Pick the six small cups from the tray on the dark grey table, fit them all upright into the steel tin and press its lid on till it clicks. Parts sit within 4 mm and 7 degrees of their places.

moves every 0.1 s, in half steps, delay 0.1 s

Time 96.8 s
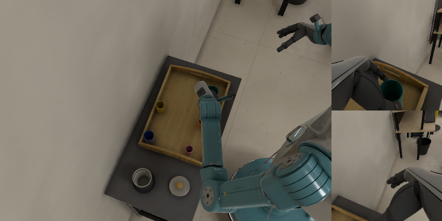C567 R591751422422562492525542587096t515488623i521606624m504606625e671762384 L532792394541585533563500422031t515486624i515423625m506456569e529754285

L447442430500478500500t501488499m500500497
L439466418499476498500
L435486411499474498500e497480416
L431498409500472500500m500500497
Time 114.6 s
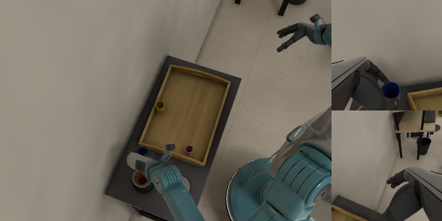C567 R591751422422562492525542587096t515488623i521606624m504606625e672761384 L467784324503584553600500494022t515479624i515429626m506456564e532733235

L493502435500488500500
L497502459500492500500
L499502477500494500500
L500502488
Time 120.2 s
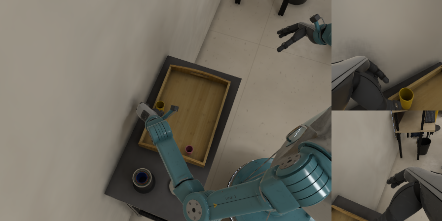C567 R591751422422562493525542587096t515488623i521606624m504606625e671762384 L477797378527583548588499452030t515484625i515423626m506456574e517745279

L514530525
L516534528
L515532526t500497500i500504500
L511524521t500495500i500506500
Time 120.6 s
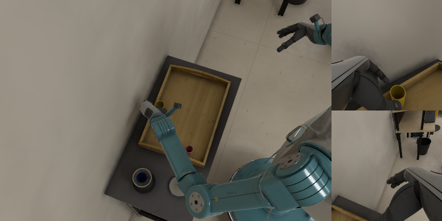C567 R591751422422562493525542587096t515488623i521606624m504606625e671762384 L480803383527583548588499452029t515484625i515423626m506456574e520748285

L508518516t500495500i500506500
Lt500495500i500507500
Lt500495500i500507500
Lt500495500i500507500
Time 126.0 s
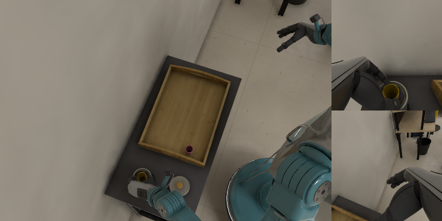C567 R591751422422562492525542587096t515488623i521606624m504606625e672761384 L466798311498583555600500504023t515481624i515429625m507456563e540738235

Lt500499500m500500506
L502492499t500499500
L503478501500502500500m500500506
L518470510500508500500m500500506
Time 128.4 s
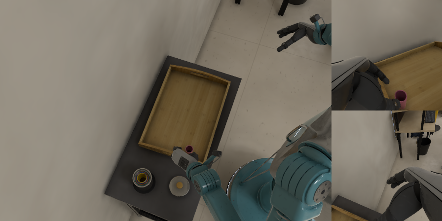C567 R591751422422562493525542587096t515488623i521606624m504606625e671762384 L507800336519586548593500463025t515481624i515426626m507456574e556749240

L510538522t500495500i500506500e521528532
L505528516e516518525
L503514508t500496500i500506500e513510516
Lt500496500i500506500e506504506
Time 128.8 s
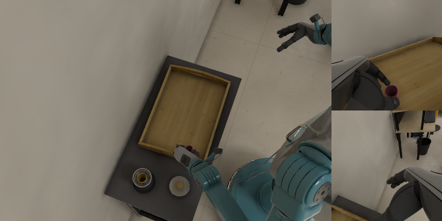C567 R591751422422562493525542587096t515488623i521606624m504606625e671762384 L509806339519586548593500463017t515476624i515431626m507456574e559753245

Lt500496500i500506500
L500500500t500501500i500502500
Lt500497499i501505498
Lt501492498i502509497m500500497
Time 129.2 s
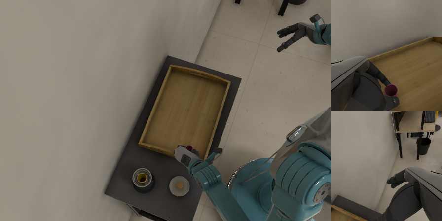C567 R591751422422562492525542587096t515488623i521606624m504606625e671762384 L509806339519586548593500463016t515476624i515435626m507456574e560753245

Lt501488497i502510497
L500492500m500500497
L500478500m500500497
L499458498t501490498m500500497
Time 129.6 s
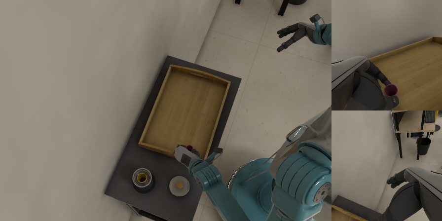C567 R591751422422562493525542587096t515488623i521606624m504606625e671762384 L509804339519586548593500463013t515474624i516436625m507456570e559753245

L496438498m500500497
L483424489500498500500e485486484
L466420477500492500500m500500497
L446436461500486500500
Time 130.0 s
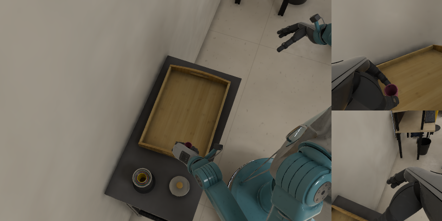C567 R591751422422562492525542587096t515488623i521606624m504606625e671762384 L505790337518586548594500465014t515474624i516436625m507456567e556750241

L427464450500480500500
L415486443502476499500m500500497
L413498440500476500500
L413502440500476500500e483492497
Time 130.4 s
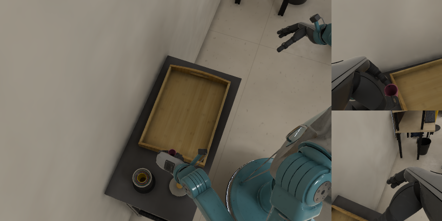C567 R591751422422562492525542587096t515488623i521606624m504606625e671762384 L488785326510586551598500480014t515474624i516436625m507456564e552746238

L414502442500476500500e484496501
L419502446500478500500e482496502
L430502452498480501500e482496505
L447500463498486501500e486498504
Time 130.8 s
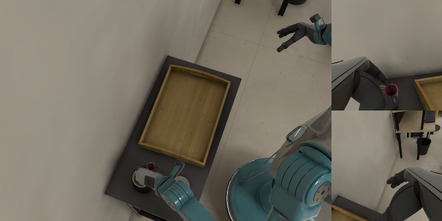C567 R591751422422562492525542587096t515488623i521606624m504606625e671762384 L471785314503586552600499496014t515474624i516436625m507456563e548745238

L466500477498490501500e491500504
L480500487
L491502494500496500500
L496500498
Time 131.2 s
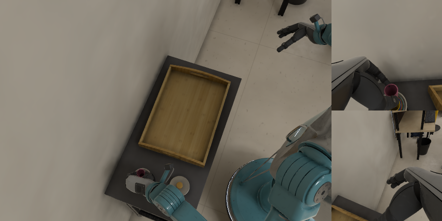C567 R591751422422562492525542587096t515488623i521606624m504606625e671762384 L466785311500586551600500501014t515474624i516436625m507456563e546745238

hold
hold
hold
L500516500
L500532500
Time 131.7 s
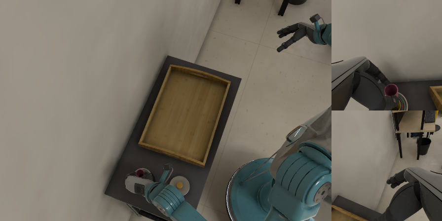C567 R591751422422562493525542587096t515488623i521606624m504606625e671762384 L466786311500586552600500501014t515474624i516436625m507456563e546745239

L500544500
L500546500
L500542500
L500532500
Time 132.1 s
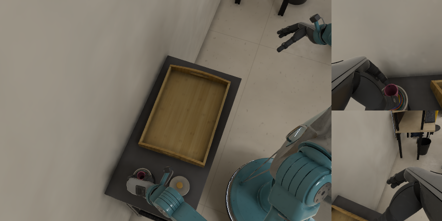C567 R591751422422562493525542587096t515488623i521606624m504606625e671762384 L465796311500586552600500501014t515474624i516436625m507456563e547747241

L500518500
hold
hold
L502500499
Lt502490498m500499500
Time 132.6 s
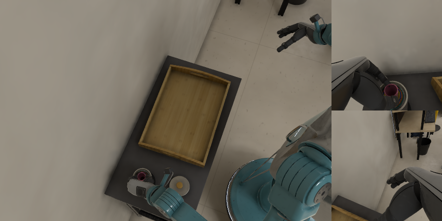C567 R591751422422562493525542587096t515488623i521606624m504606625e671762384 L466798311500586552600500501014t515474624i516436625m507456563e547747241

L499502498t501495499i500505499
Lt499500500i500501500m500501500
L500502500t499501500i500499500m500501500
Lt499502500i500498500
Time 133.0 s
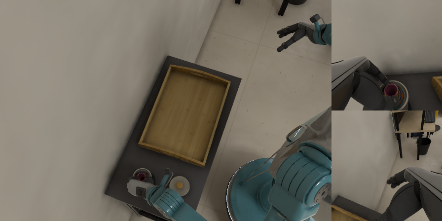C567 R591751422422562492525542587096t515488623i521606624m504606625e671762384 L465798311500586551600500501015t515476624i515434625m507456563e547747241

Lt500502500i500498500
Lt500502500i500498500
Li500498500m500500501
Li500497500m500500504
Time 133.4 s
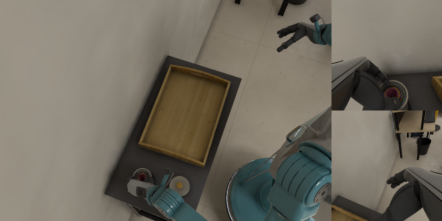C567 R591751422422562492525542587096t515488623i521606624m504606625e671762384 L466798311500586552600500501018t515478624i515432625m507456563e547748241

Li500497500m500500506
L500498500t500499500m499500506
L502486499m499500506
L507474496m499500505
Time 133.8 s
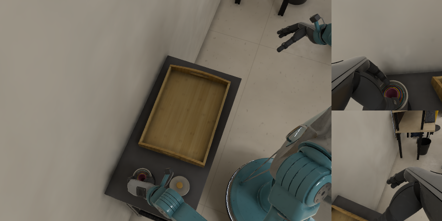C567 R591751422422562492525542587096t515488623i521606624m504606625e671762384 L466797311500586552600500501020t515477624i515429625m506457570e547747241

L528470489m500501503
L553472479500498500500m500500502e553496475
L576484469t500501500e580496472
L590498465500498500500m500499501
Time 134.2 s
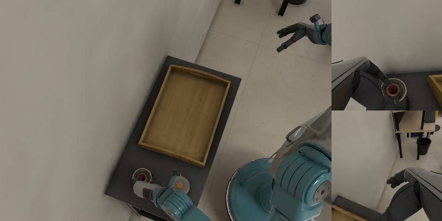C567 R591751422422562492525542587096t515488623i521606624m504606625e671762384 L476792306499586551600500502019t515477624i515429625m506457573e557746236

L593518463500496500500
L590532465
L577540471e591496505
L560540478500498500500e576500514
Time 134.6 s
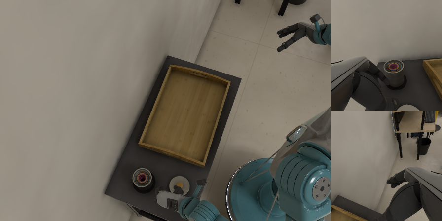C567 R591751422422562492525542587096t515488623i521606624m504606625e671762384 L494797299498586551600500504020t515478624i515429625m506456574e578744233

L538532485e548500511
L523520492
L511512495
L505506497
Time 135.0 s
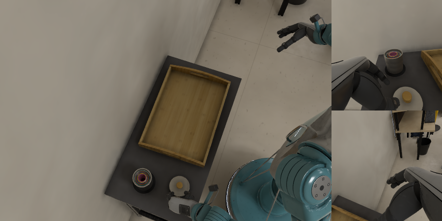C567 R591751422422562492525542587096t515488623i521606624m504606625e671762384 L500802297497586551600500505020t515478624i515429625m506456574e585744235

L502502499
hold
hold
L500508507
L498518516
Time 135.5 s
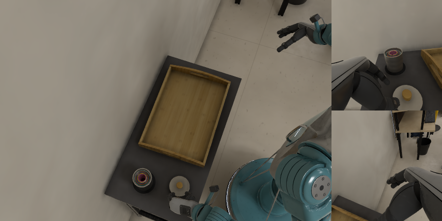C567 R591751422422562493525542587096t515488623i521606624m504606625e671762384 L500803297497586551600500505020t515478624i515429625m506456574e585744235

L498526523
L497532528
L498536530
L498534530t500498500i500503500
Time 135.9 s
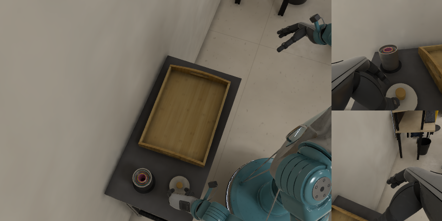C567 R591751422422562493525542587096t515488623i521606624m504606625e671762384 L500809303497586551600500505020t515478624i515429625m506456574e584749241

L498526523t500495500i500505500
L499518517i500505500
Lt500496500i500505500
Lt500496500i500505500
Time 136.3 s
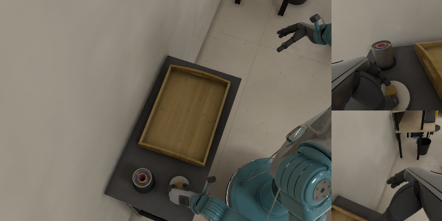C567 R591751422422562493525542587096t515488623i521606624m504606625e671762384 L499814306497586551600500505013t515473624i516434626m506456574e584752245

Li500505500
Lt500496500i500506500
L500502500t500498500i500504499
Lt500492498i501509497m500500498
Lt501486496i502514495m500500497
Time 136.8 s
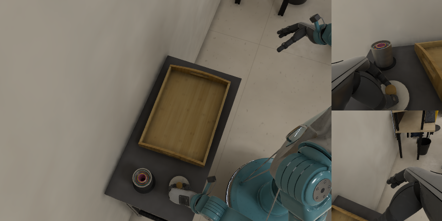C567 R591751422422562493525542587096t515488623i521606624m504606625e671762384 L499814306497586551600500505010t515472625i515437626m506456574e584752245

L500494500t501484495i502515495
L500480500t501483495i502516495m500500497
L499460498t501484495i503516495m500500497
L499440498m500500497
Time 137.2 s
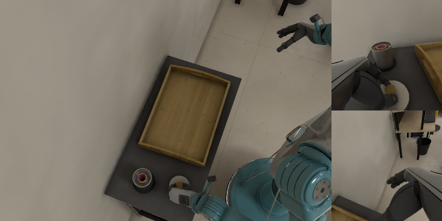C567 R591751422422562492525542587096t515488623i521606624m504606625e671762384 L499810306497586551600500505009t515470624i515438626m506456570e584751244

L491424501m500500497
L476412504
L455418508m500500497
L430434510e427510498
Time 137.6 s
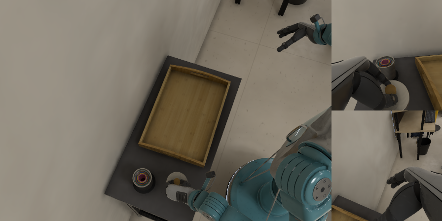C567 R591751422422562493525542587096t515488623i521606624m504606625e671762384 L494793307497586551600500505008t515470624i516438626m506456567e579749240

L414456511m500500497
L405478512
L408492513
L420500509m500499498
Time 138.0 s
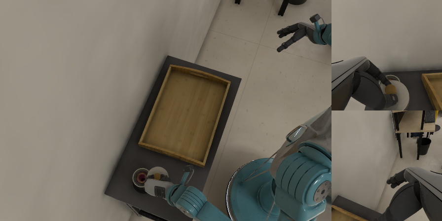C567 R591751422422562493525542587096t515488623i521606624m504606625e671762384 L476787309498586551600500505008t515470624i516438626m506456564e560751242

L441500508
L462500504
L478500503
L488500500
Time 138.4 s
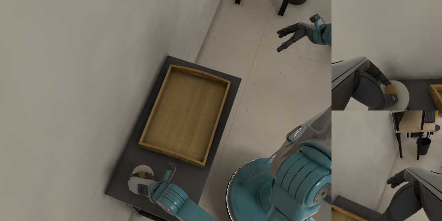C567 R591751422422562493525542587096t515488623i521606624m504606625e671762384 L466787311498586551600500505009t515470624i516438626m506455563e551751244

L496500501
hold
hold
L503512501
L503524501
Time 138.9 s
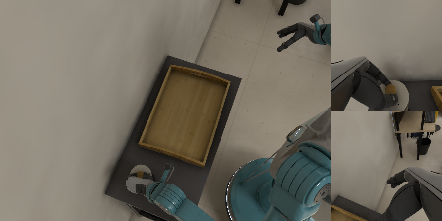C567 R591751422422562493525542587096t515488623i521606624m504606625e671762384 L466787311497586551600500505009t515470624i516438626m506455562e551751245

L502530499
L500528500e508508512
L500524500e508508512
L500522500t503485495
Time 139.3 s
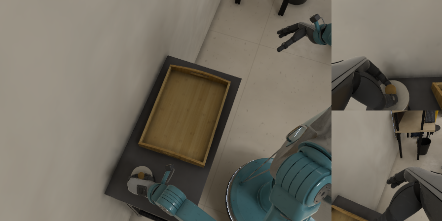C567 R591751422422562493525542587096t515488623i521606624m504606625e672761384 L466793311498586551600500505009t515470624i516438626m506455562e553752246

L500514500
hold
hold
hold
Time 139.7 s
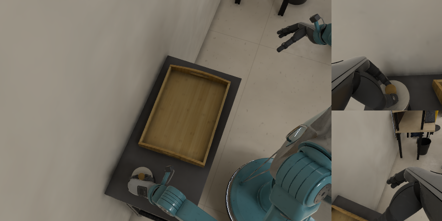C567 R591751422422562492525542587096t515488623i521606624m504606625e672761384 L466796311497586551600500505009t516470624i516438626m506455562e553753247

L500502500
L500506500
L500510500
L500514500
L502518499
